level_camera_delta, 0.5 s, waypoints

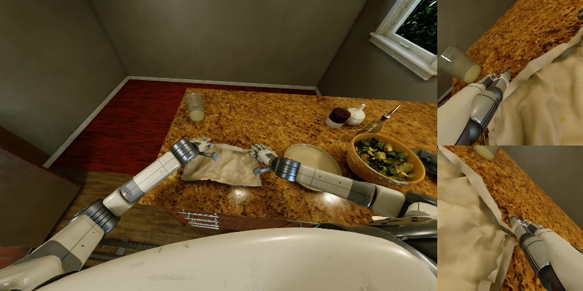R 204 644 362, -2 99 10, -19 -10 98, 29, tips 55 104 74, 27 144 97, 4 153 102, -18 145 97, -40 123 85. L -78 598 379, 0 100 1, -21 1 -98, 30, tips 55 -104 74, 27 -143 97, 4 -154 102, -17 -142 101, -40 -123 85. Base. Head -9 53. Camera 1597, 0 80 60, 100 0 0

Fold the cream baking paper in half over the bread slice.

R499533497506496501501t500499501i500500500m500500500r500500500l500500500 L517506500501501499500t500500500i500501501m500501501r499497496l500500500 B500500500 E499500
